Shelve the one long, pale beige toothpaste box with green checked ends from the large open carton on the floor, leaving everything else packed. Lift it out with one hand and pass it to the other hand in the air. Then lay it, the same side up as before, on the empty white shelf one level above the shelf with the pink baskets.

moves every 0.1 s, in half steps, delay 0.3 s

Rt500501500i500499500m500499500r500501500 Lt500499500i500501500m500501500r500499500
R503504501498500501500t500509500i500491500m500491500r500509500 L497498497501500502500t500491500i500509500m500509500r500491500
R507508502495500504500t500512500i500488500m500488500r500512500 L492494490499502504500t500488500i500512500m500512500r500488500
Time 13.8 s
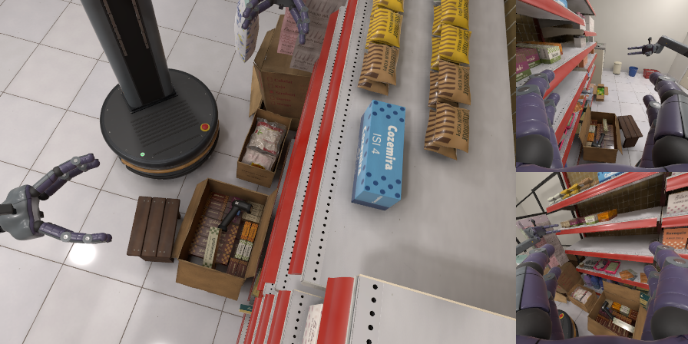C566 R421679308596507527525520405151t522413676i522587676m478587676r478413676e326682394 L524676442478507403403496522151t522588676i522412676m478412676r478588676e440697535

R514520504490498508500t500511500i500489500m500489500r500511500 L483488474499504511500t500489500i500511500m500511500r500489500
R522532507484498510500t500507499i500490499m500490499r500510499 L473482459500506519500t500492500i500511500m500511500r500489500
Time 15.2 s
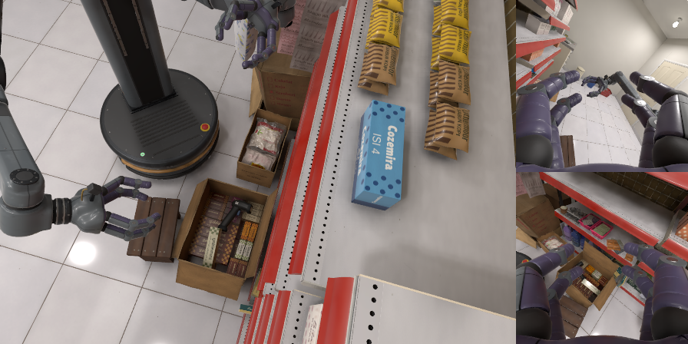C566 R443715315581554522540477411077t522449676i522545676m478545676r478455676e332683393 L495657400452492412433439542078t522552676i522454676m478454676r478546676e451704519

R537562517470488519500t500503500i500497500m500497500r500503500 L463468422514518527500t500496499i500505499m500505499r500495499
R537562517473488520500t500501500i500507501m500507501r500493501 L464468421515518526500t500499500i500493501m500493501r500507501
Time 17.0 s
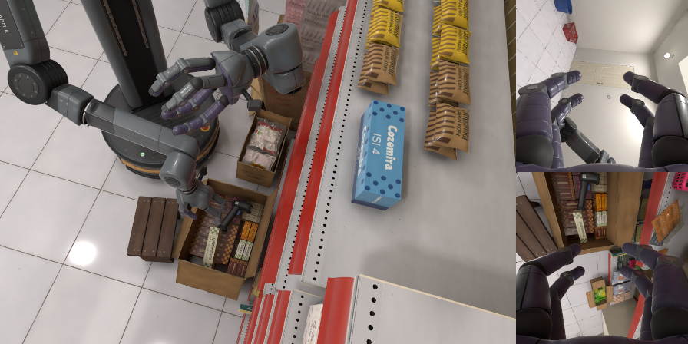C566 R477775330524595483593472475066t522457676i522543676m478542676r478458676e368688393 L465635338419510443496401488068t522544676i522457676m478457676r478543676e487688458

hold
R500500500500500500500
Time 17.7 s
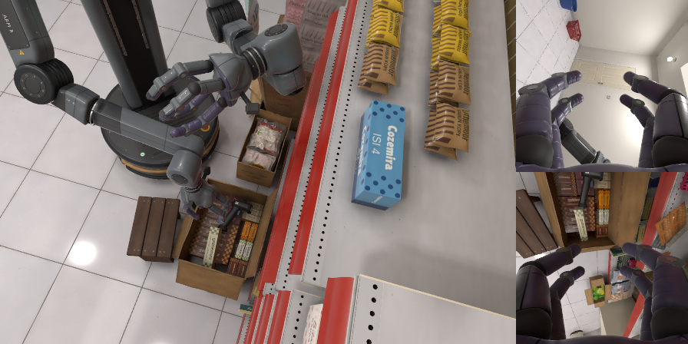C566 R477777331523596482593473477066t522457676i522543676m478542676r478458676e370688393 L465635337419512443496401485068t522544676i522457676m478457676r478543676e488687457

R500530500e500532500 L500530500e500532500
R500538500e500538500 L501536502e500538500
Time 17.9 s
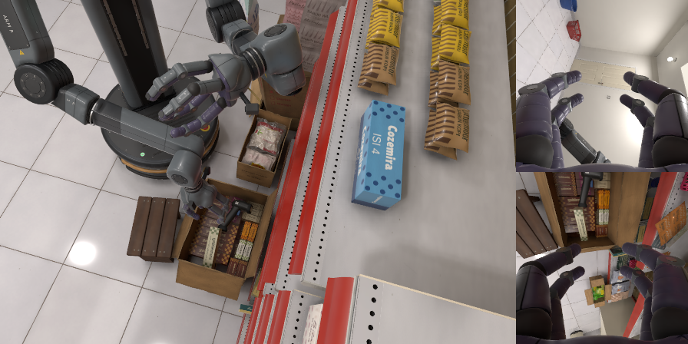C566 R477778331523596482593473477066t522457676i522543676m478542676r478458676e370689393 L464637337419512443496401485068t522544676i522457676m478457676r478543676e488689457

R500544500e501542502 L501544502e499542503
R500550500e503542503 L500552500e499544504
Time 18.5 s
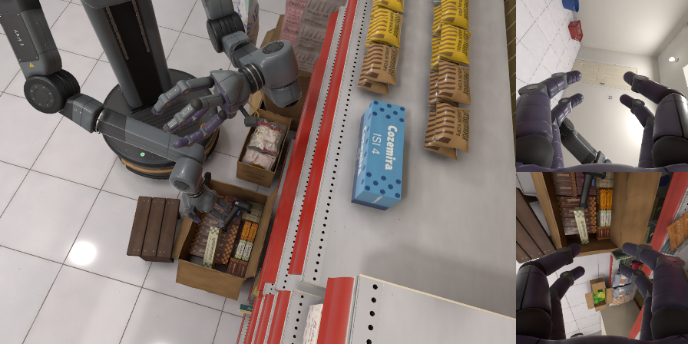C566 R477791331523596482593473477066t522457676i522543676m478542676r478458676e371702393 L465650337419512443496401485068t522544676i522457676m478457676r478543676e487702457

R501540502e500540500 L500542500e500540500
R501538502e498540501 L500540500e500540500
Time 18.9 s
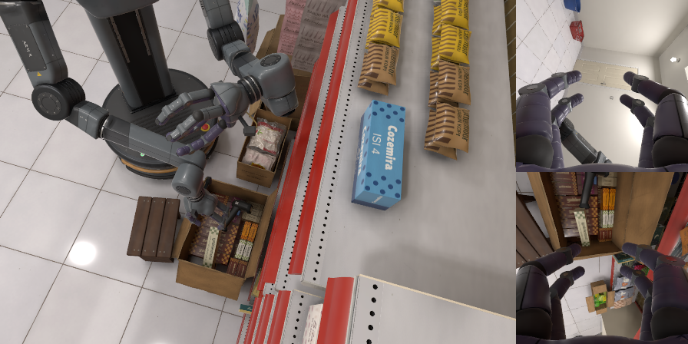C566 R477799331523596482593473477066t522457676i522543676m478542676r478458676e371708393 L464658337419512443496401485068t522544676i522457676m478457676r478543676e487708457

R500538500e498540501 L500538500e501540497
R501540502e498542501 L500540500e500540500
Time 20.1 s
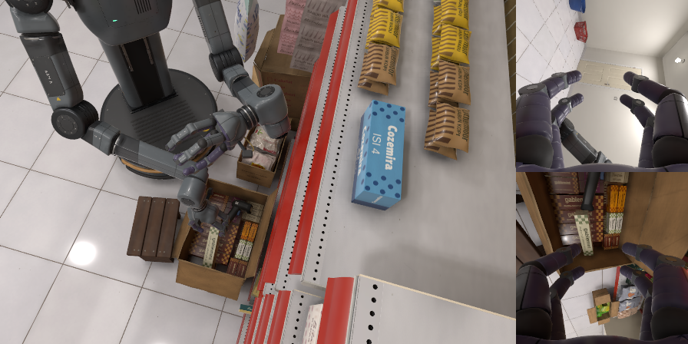C566 R477827331523596482593473477066t522457676i522543676m478542676r478458676e371738393 L465686337419512443496401485068t522544676i522457676m478457676r478543676e487738457

R500540500e498542501 L498540501e500542500
R500540500e498542501 L500540500e500542500
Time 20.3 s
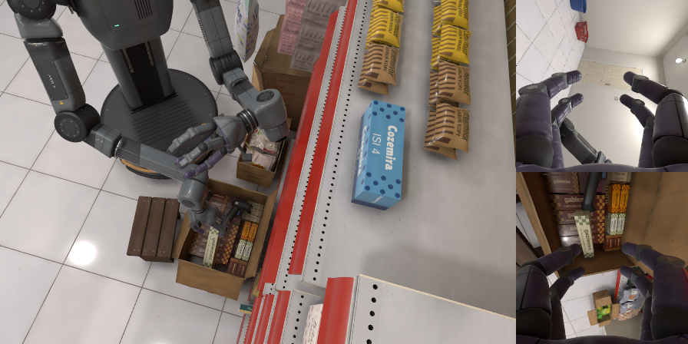C566 R477832331523596482593473477066t522457676i522543676m478542676r478458676e371742393 L465691337419512443496401485068t522544676i522457676m478457676r478543676e487742457

R498544501e500542500 L500542500e500542500
R500542500e500542500 L500542500e500542500
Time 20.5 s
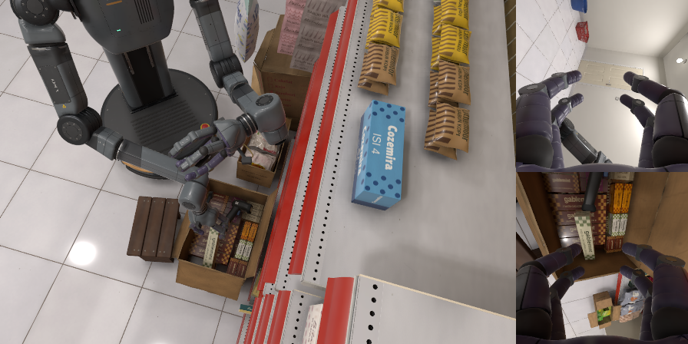C566 R477836331523596482593473477066t522457676i522543676m478542676r478458676e371747393 L464695337419512443496401485068t522544676i522457676m478457676r478543676e487747457

R500540500e500542500 L500540500e500542500
R500540500e500542500 L500540500e500540500
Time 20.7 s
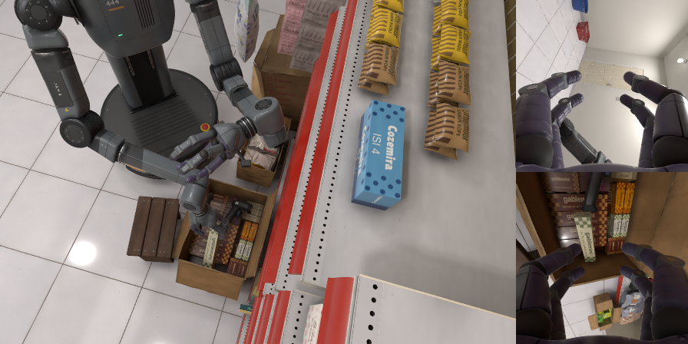C566 R477841331523596482593473477066t522457676i522543676m478542676r478458676e370752393 L465700337419512443496401485068t522544676i522457676m478457676r478543676e487752457

R500538500e497540499 L500538500e502540499
R500532500e495540498 L500532500e503538497
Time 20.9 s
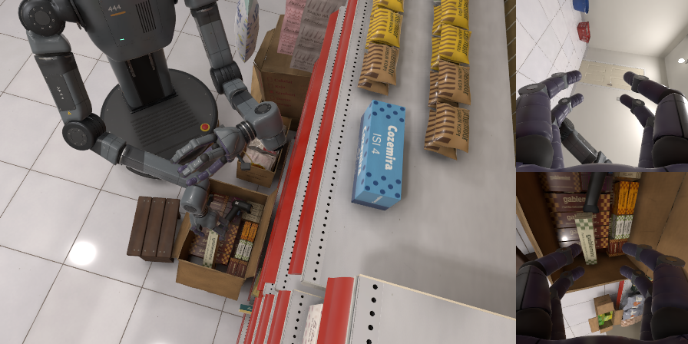C566 R477846331523596482593473477066t522457676i522543676m478542676r478458676e371756393 L465704337419512443496401485068t522544676i522457676m478457676r478543676e487756457

R500522500e495534498 L500524500e501532496
R500514500e497522499 L500514500e499520498
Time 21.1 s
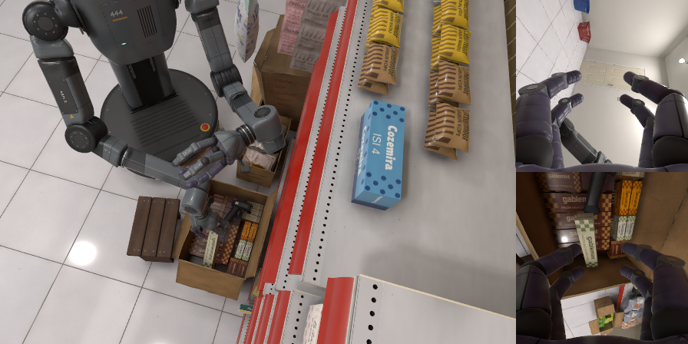C566 R477849331523596482593473477066t522457676i522543676m478542676r478458676e370759393 L465708337419512443496401485068t522544676i522457676m478457676r478543676e487759457

R500506500 L498506501
hold
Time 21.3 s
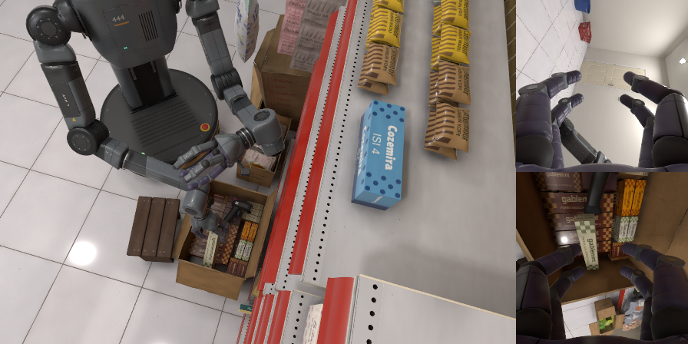C566 R477853331523596482593473477066t522457676i522543676m478542676r478458676e370765393 L465712337419512443496401485068t522544676i522457676m478457676r478543676e488764457

hold
hold
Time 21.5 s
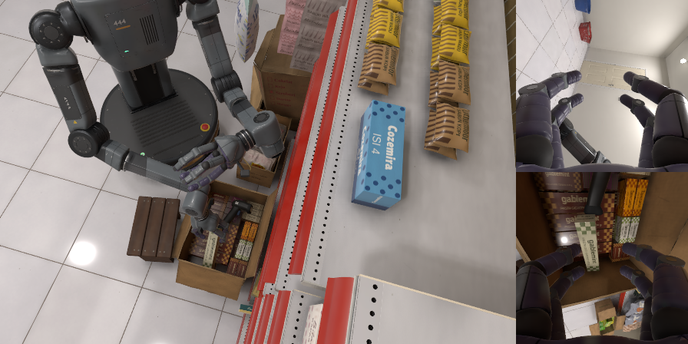C566 R477854331523596482593473477066t522457676i522543676m478542676r478458676e370766393 L465713337419512443496401485068t522544676i522457676m478457676r478543676e488765456

R498510501
R498520501 L501502502
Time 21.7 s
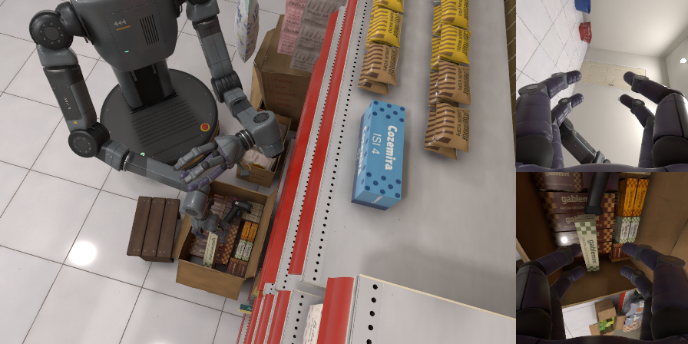C566 R477854331523596482593473477066t522457676i522543676m478542676r478458676e370766393 L464713337419512443496401485068t522544676i522457676m478457676r478543676e488765456

R496538501
R494554502
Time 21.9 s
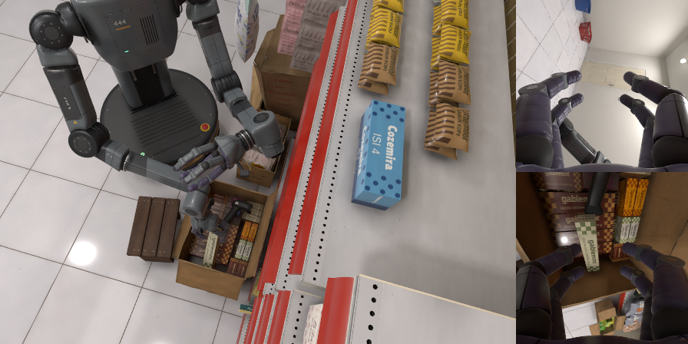C566 R477855331523596482593473477066t522457676i522543676m478542676r478458676e370766393 L464713337419512443496401485068t522544676i522457676m478457676r478543676e488765456

R492570503
R491578499t500503500i500497500m500498500r500502500
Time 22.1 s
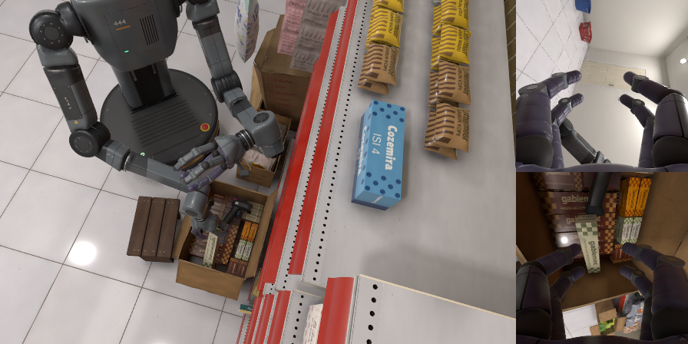C566 R477859331523596482593473476066t522457676i522543676m478542676r478458676e371766394 L465714337419512443496401485068t522544676i522457676m478457676r478543676e488765457

R495576498i500495500m500495500r500505500
R499564496i500497500m500498500r500502500
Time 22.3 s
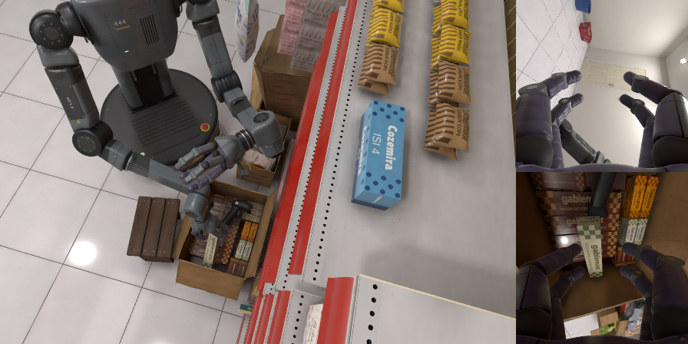C566 R476866331523596482594474477066t522457676i522543676m478542676r478458676e374767395 L465714337419512443496401485068t522544676i522457676m478457676r478543676e488765457

R502548499t500504499i500494499m500494499r500506499
R502534499t500501500i500501500m500501500r500499500 L500500500
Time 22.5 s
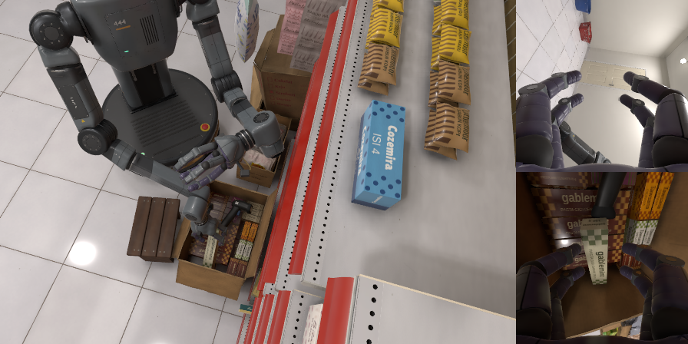C566 R475875331523596482594474476062t522459676i522540676m478540676r478460676e379767397 L465714337419512443496401485068t522544676i522457676m478457676r478543676e488765457

R502522499
R502510499
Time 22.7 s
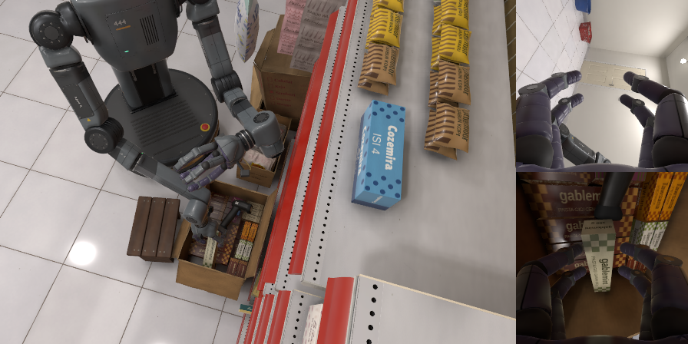C566 R476881331523596482593473477058t522461675i522538676m478538676r478462676e384766399 L465714337419512443496401485068t522544676i522457676m478457676r478543676e488765457

Ri500501500
R500500500
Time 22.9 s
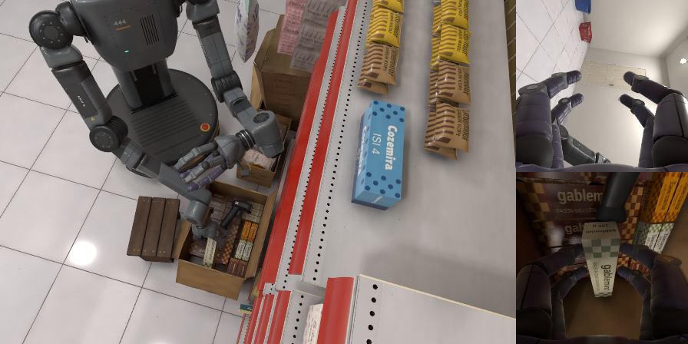C566 R476883331523596482593473476058t522461676i522539676m478539676r478461676e387765399 L465714337419512443496401485068t522544676i522457676m478457676r478543676e488765457

hold
Rt500504500i500496500m500496500r500504500
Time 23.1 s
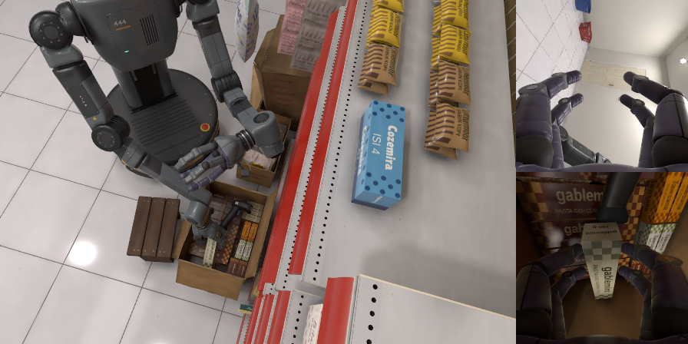C566 R476884331523596482593473477059t522461676i522540676m478540676r478460676e387765400 L465714337419512443496401485068t522544676i522457676m478457676r478543676e488765457

Rt500512500i500488500m500488500r500512500
hold
Rt500512500i500488500m500488500r500512500
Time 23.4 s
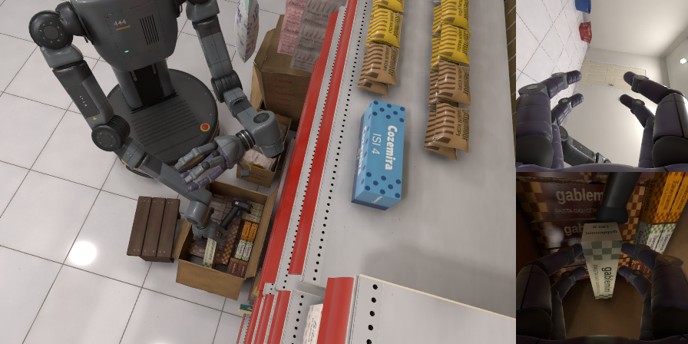C566 R476884331523596482593473477058t522462676i522539676m478539676r478461676e387765400 L465714337419512443496401485068t522544676i522457676m478457676r478543676e488765457

Rt500501499i500498499m500497499r500502499
Rt500506497i500491497m500491497r500508497
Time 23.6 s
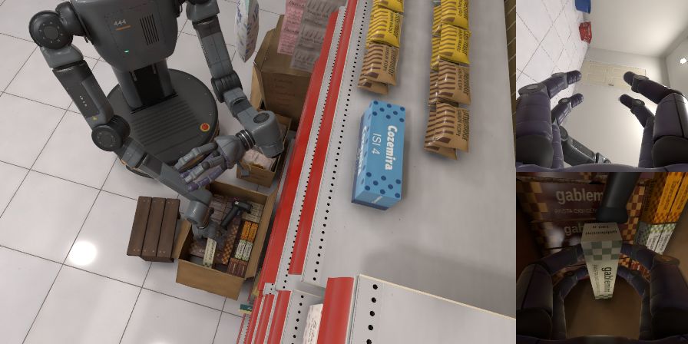C566 R476884331523596482593473477042t522470676i522531676m478532676r478469676e387765400 L465714337419512443496401485068t522544676i522457676m478457676r478543676e488765457

Rt500511496i500484494m500483494r500514495
Rt500513496i500483495m500482494r500516495
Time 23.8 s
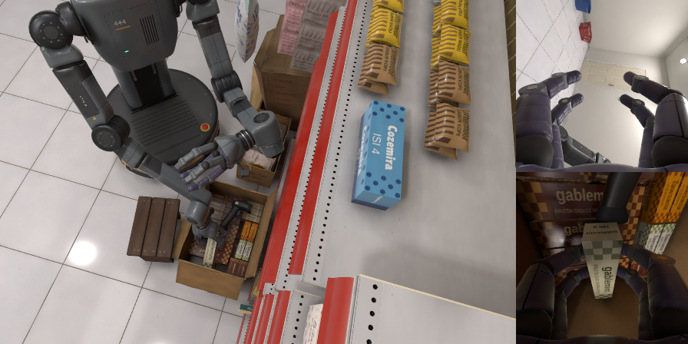C566 R476884331523596482593473477041t522470677i522531677m478531677r478470676e387765400 L465714337419512443496401485068t522544676i522457676m478457676r478543676e488765457

Ri500484495m500483495
hold
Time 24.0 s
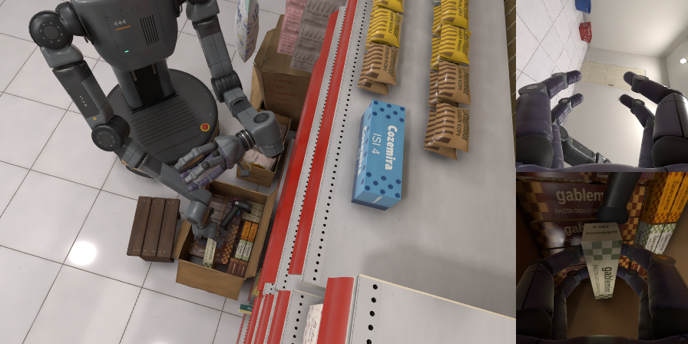C566 R476884331523596482593473477040t522470675i522530675m478530675r478471675e387765400 L465714337419512443496401485068t522544676i522457676m478457676r478543676e488765457

hold
R501494502
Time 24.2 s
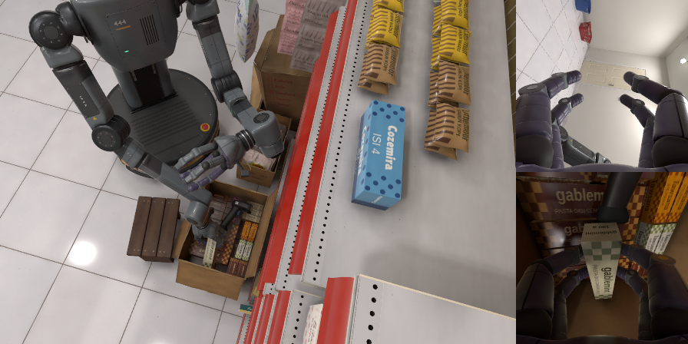C566 R476884331523596482593473477039t522471675i522529675m478530675r478471675e387765400 L465714337419512443496401485068t522544676i522457676m478457676r478543676e488765457

R501486504
R502474506
R503462508
R503436508
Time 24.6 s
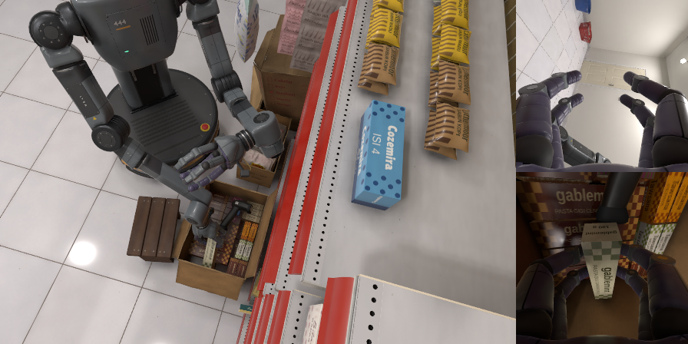C566 R476883331523596482593473477039t522471675i522529675m478529675r478471675e386766399 L465714337419512443496401485068t522544676i522457676m478457676r478543676e488765457

R502412506e440502478
R501402502e445496475
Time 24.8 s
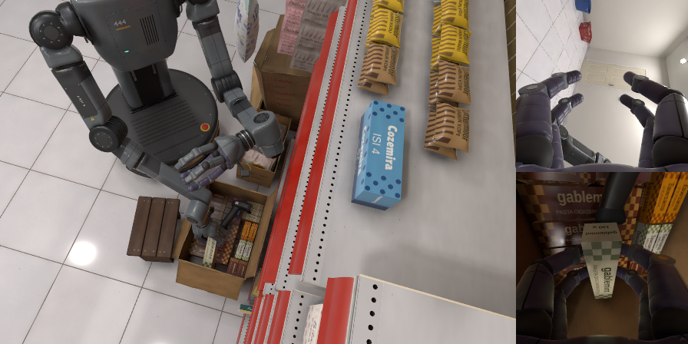C566 R476880332523596482593473476039t522471675i522529675m478529675r478471675e382767399 L465714337419512443496401485068t522544676i522457676m478457676r478543676e488765457

R500404500
R502402499
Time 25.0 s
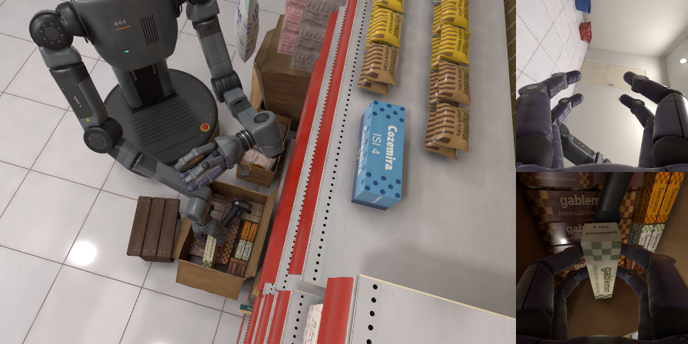C566 R477872333523596482593473476039t522471675i522529675m478529675r478471675e375767397 L465714337418512443496401485068t522544676i522457676m478457676r478543676e488765457

R502402499
R500402500
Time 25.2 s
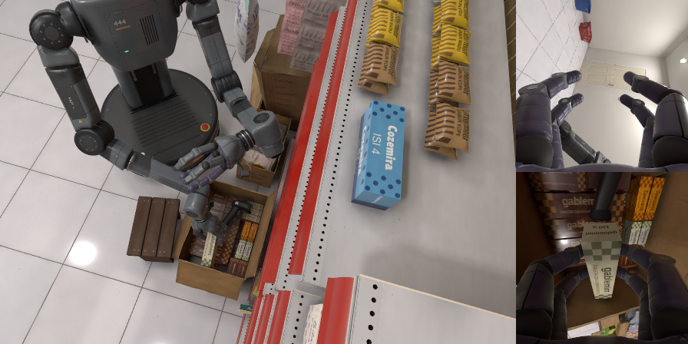C566 R476862333523596481593473477039t522471675i522529675m478529675r478471675e370767394 L465714337418512443496401485068t522544676i522457676m478457676r478543676e488765457

R500408500
R502436499
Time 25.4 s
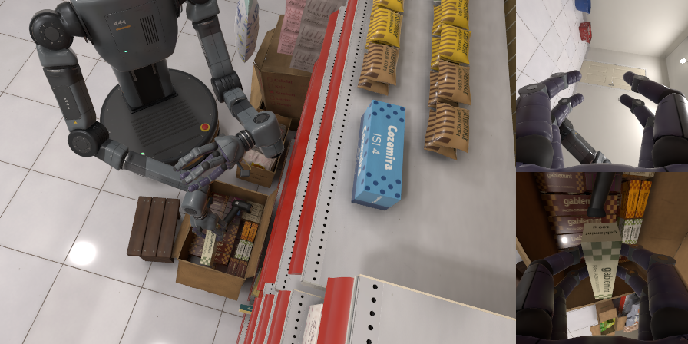C566 R476854333523596481593473477039t522471675i522529675m478529675r478471675e368766394 L465714337418512443496401485068t522544676i522457676m478457676r478543676e488765457

R502466499
R500488500
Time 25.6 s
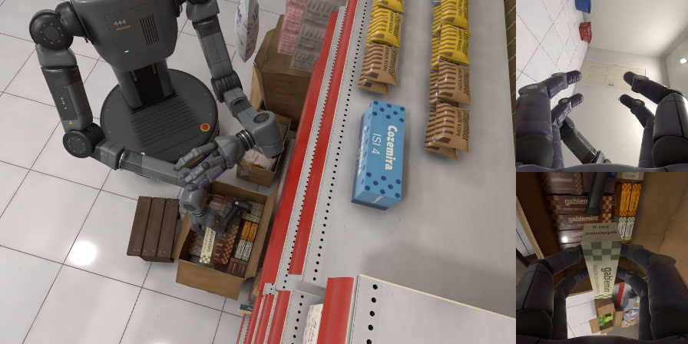C566 R476840333523595481593473477039t522471675i522529675m478529675r478471675e364765391 L465714337418512443496401485068t522544676i522457676m478457676r478543676e488765457

hold
hold
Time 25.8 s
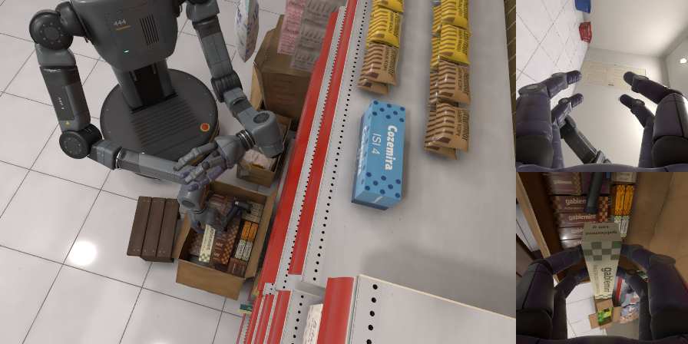C566 R476835333523596482593473477039t522471675i522529675m478529675r478471675e364764390 L465714337418512443496401485068t522544676i522457676m478457676r478543676e488765457

hold
R496490501498496501500 L500500500502500499500
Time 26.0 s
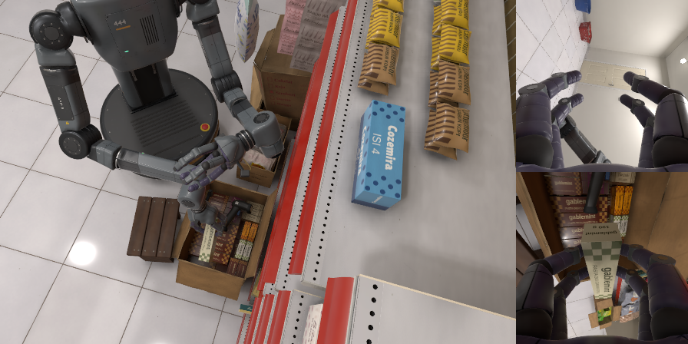C566 R476834333523596482593473476039t522471675i522529675m478529675r478471675e363764390 L465714337419512443496401485068t522544676i522457676m478457676r478543676e488765457

R490482501498492501500 L500500500504500501500
R477468501498484501500 L500502500510500499500
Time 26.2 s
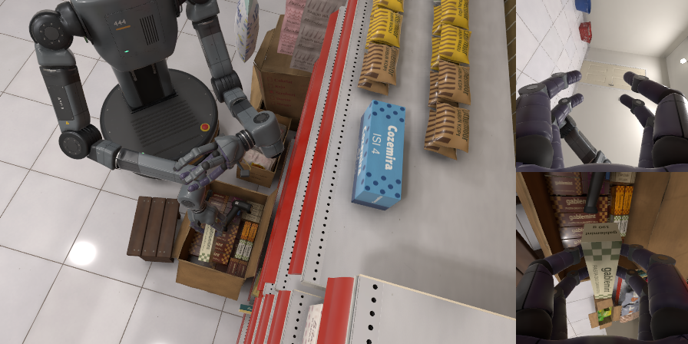C566 R476834333523596482593473476039t522471675i522529675m478529675r478471675e364764390 L465714337419512443496401485068t522544676i522457676m478457676r478543676e488765457

R465456502497474503500 L499504498515498499500
R455444499496468506500 L499504496521498499500
